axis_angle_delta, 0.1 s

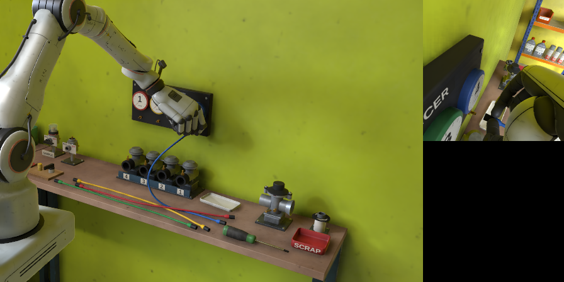R 732 -214 218, 38 -8 -92, -19 -98 0, 0, tips 25 56 155, 26 82 157, 9 64 87, -15 62 78, -32 60 71. Base. Camera -765 -673 724, 92 23 -32, 27 -96 7

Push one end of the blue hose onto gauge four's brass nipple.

position: 0.5 0.1 0.1; thumb: 0.1 1.2 -0.7; index: 0.1 -1.0 -0.5; ring: 0.0 -0.1 0.1; little: 0.1 0.0 0.0
base: 0.0 0.0 0.0
